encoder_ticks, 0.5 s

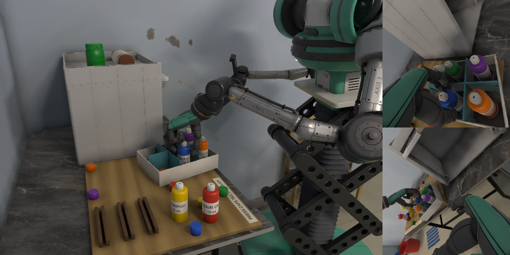R joints -34 17 19 127 90 -61 22, 305 -161 834, -4 98 -20, 93 -3 -37, 96, tips 15 -12 123, 21 106 124, 4 106 125, -13 107 122, -28 104 102. L joints 19 30 -25 112 33 -69 3, 486 125 783, 0 -2 -100, -86 50 -1, 40, tips 15 -20 124, 24 -75 126, 6 -75 125, -10 -41 61, -21 -39 56. Torso joints 236. Base. Camera 528 879 1146, -8 -93 -37, -100 8 1
1658,2246,2263,3496,3077,1350,2303,96,15,-12,123,21,106,124,4,106,125,-13,107,122,-28,104,102,2263,2389,1768,3322,2419,1259,2084,40,15,-20,124,24,-75,126,6,-75,125,-10,-41,61,-21,-39,56,236,0,0,2048

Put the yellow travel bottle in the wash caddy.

1658,2246,2263,3496,3077,1350,2304,96,15,-12,123,21,106,124,4,106,125,-13,107,122,-28,104,102,2294,2422,1814,3370,2481,1187,2086,45,15,-17,124,24,-77,125,6,-78,125,-10,-41,64,-21,-39,59,236,0,0,2048
